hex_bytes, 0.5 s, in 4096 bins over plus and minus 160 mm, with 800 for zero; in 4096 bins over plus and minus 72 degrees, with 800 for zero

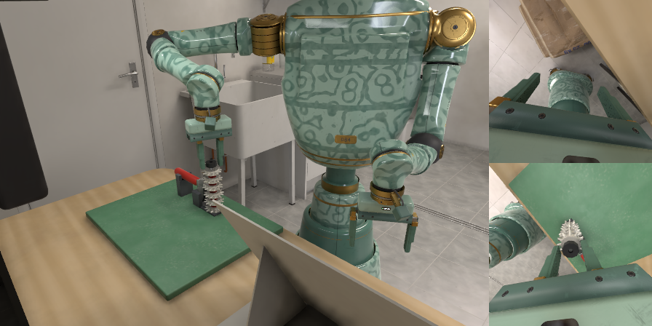R -102 369 868, -1 100 0, -92 -1 -39, 39. L 297 507 681, 0 100 0, -97 0 23, 110. Camera 538, -1 40 92, 100 4 0

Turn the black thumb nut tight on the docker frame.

8047FE7F780880154EA59800800800800800800000
